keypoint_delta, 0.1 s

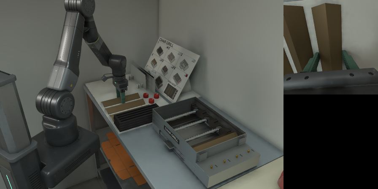R -135 723 1263, 0 100 0, -44 0 90, 60. Base. Camera 1603, -1 48 87, 100 2 0

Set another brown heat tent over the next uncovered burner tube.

R500486501495500509504500491 B500500500
